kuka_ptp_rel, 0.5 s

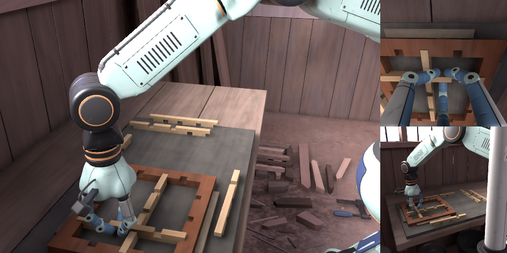R joints -46 58 64 -7 55 62, 416 461 43, -2 -3 -100, 98 -20 -2, 15, tips 0 -16 146, 11 3 145, -17 8 147. Torso joints 274. Base. Camera 31 815 505, 48 -75 -45, -85 -53 0

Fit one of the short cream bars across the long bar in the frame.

PTP_REL {A1 0.25, A2 -1.52, A3 -0.10, A4 0.15, A5 1.57, A6 -0.50}
GRIP(36.2)
SET_thumb({thumb_x 0.0, thumb_y -8.9, thumb_z 1.3})
SET_index({index_x 12.2, index_y 7.2, index_z 1.4})
SET_middle({middle_x -9.7, middle_y 5.7, middle_z 1.8})
